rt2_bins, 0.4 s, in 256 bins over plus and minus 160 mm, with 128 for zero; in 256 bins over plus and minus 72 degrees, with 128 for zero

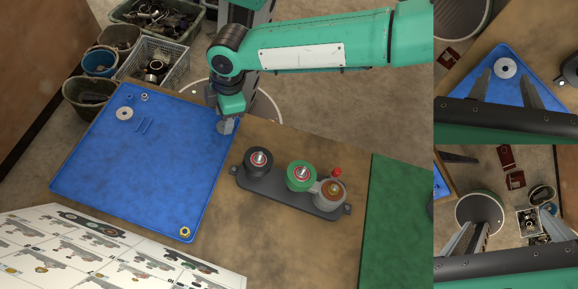R 398 -380 1161, 0 0 -100, 0 -100 0, 110. L 418 162 883, 0 0 -100, 74 67 0, 49. Camera 822 317 1472, -48 -20 -85, -44 89 4

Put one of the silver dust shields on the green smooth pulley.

0 128 128 128 128 128 128 0 126 128 112 128 128 123 143
